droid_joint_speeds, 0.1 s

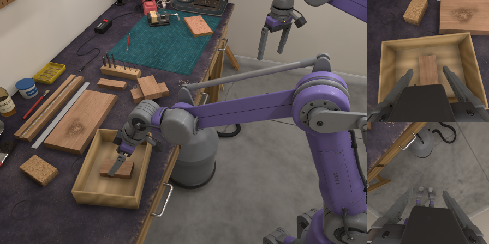R joints -20 19 72 -3 82 20, 485 1 237, 0 0 -100, 0 -100 0, 80. L joints 42 23 111 -2 56 16, 425 625 66, 27 40 -88, 83 -56 0, 80. Torso joints 271. Camera -150 689 803, 61 -32 -72, -47 -88 0

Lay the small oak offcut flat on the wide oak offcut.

[0.00, -0.01, 0.00, 0.00, 0.00, 0.00, 0.00, -0.01, 0.04, 0.08, 0.00, 0.00, 0.01, 0.00, 0.000]
